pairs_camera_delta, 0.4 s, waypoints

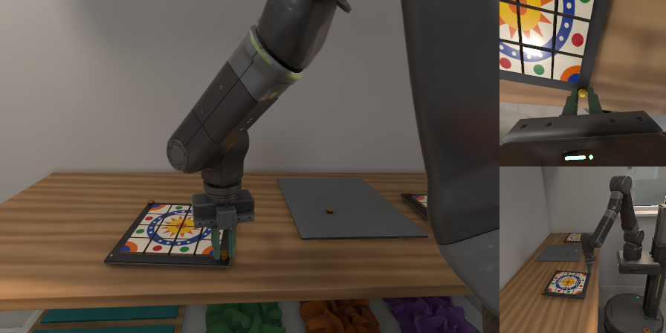R -52 168 547, -2 94 34, 96 -7 25, 17. Base. Camera 387, 3 -94 -34

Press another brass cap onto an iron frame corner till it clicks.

position x=+0 y=+2 z=+1 grip=-8 | base forward=+0 left=+0 turn_left=+0.0
